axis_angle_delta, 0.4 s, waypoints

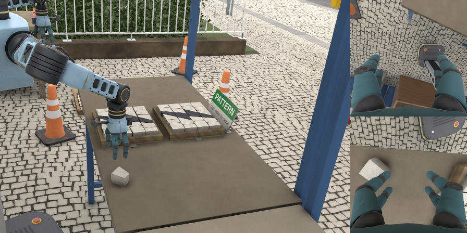R 276 -437 919, 0 0 -100, 26 96 1, 71, tips 19 -43 131, 19 43 131, -19 44 131, -19 -44 131. L 352 404 1090, 0 0 -100, 0 -100 0, 112, tips 19 66 131, 19 -66 131, -19 -66 131, -19 66 131. Base. Camera -347 -1484 1646, 58 69 -44, 78 -62 7

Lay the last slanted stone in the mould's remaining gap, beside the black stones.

right position: -2.8 -6.4 -0.6; rotation: -0.01 0.00 -1.00 40.5; gripper: 7.1; thumb: 0.0 0.0 0.0; index: 0.0 0.0 0.0; middle: 0.0 0.0 0.0; ring: 0.0 0.0 0.0
left position: 0.0 0.0 0.0
base: 0.0 0.0 0.0
